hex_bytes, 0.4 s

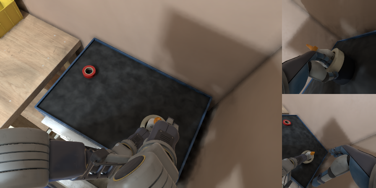R 68 456 92, 0 100 0, 48 0 88, 81, tips 13 -10 103, 18 89 104, 3 90 105, -11 90 102. L 87 782 180, 26 91 31, -64 41 -66, 22, tips 12 -21 105, 20 -56 105, 6 -57 105, -8 -35 49. Camera 850, 8 90 42, 100 -8 0

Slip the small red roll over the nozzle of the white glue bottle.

8008008008008008000008008008008008008008008008008008008007517A0677800800800BB38007EF80080080080080080080080080D82F
